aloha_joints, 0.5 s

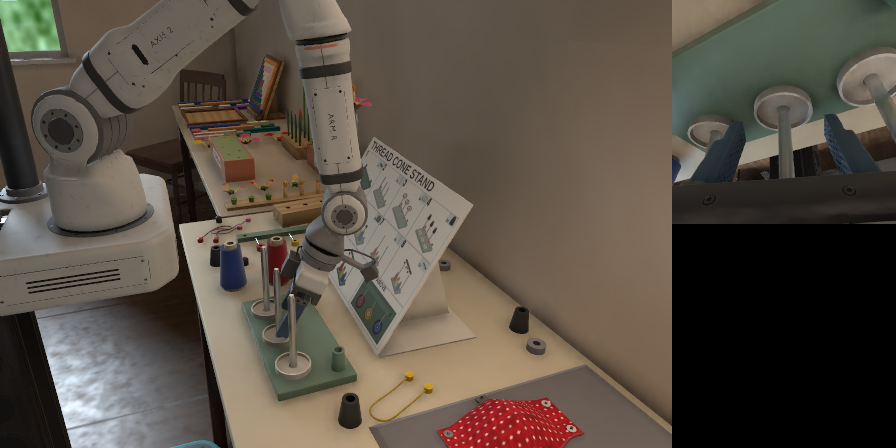R joints 27 48 124 -7 34 -2, 333 -158 60, -41 14 -90, -33 -94 0, 68. Torso joints 590. Base. Camera 156 -894 576, 31 86 -41, 94 -34 1
[0.478, 0.830, 2.170, -0.117, 0.587, -0.027, 0.62, 0.590, 0.000, 0.000, 0.000]

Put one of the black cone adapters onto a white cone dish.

[0.511, 0.831, 1.865, -0.198, 0.882, -0.183, 0.44, 0.590, 0.000, 0.000, 0.000]
